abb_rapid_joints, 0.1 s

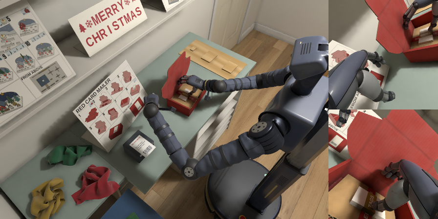R joints 33 20 -56 108 -18 -63 59, 592 -10 942, 56 11 -82, 81 14 57, 74, tips 15 2 125, 20 91 126, 4 91 125, -12 92 122, -28 91 109. L joints 42 41 -25 87 79 -66 -33, 623 228 983, 17 -21 -96, -61 74 -27, 72, tips 15 -4 125, 24 -91 125, 7 -91 125, -10 -40 66, -21 -39 60. Torso joints 718. Base. Camera 82 852 2033, 37 -48 -79, -79 -61 0
T_ROB_R: MoveAbsJ [33.4,19.9,-56.0,107.9,-17.6,-62.9,58.5], vmax, fine, tool0;
T_ROB_R: g_MoveTo 73.5;
T_ROB_R: Set_thumb [14.8,2.4,124.7];
T_ROB_R: Set_index [20.4,91.1,125.8];
T_ROB_R: Set_middle [3.9,90.8,125.5];
T_ROB_R: Set_ring [-12.0,91.5,121.8];
T_ROB_R: Set_little [-27.6,91.1,108.5];
T_ROB_L: MoveAbsJ [42.0,40.5,-25.3,87.0,78.9,-66.4,-32.8], vmax, fine, tool0;
T_ROB_L: g_MoveTo 72.3;
T_ROB_L: Set_thumb [14.8,-3.6,124.7];
T_ROB_L: Set_index [24.1,-90.8,125.0];
T_ROB_L: Set_middle [6.8,-91.1,124.7];
T_ROB_L: Set_ring [-9.7,-40.0,65.9];
T_ROB_L: Set_little [-21.4,-39.0,59.6];
Set_torso [717.6];
Set_base [0.0,0.0,0.0];

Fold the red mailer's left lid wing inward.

T_ROB_R: MoveAbsJ [30.3,21.4,-56.5,106.8,-29.9,-53.9,65.6], vmax, fine, tool0;
T_ROB_R: g_MoveTo 73.6;
T_ROB_R: Set_thumb [15.1,2.4,124.7];
T_ROB_R: Set_index [20.4,91.3,125.7];
T_ROB_R: Set_middle [3.9,91.2,125.5];
T_ROB_R: Set_ring [-12.0,91.7,121.8];
T_ROB_R: Set_little [-27.8,92.9,108.4];
T_ROB_L: MoveAbsJ [45.2,38.4,-26.5,82.0,79.4,-67.6,-36.3], vmax, fine, tool0;
T_ROB_L: g_MoveTo 72.7;
T_ROB_L: Set_thumb [14.8,-3.3,124.6];
T_ROB_L: Set_index [24.5,-90.6,124.9];
T_ROB_L: Set_middle [6.8,-91.2,124.7];
T_ROB_L: Set_ring [-9.8,-40.0,65.6];
T_ROB_L: Set_little [-21.2,-39.0,59.6];
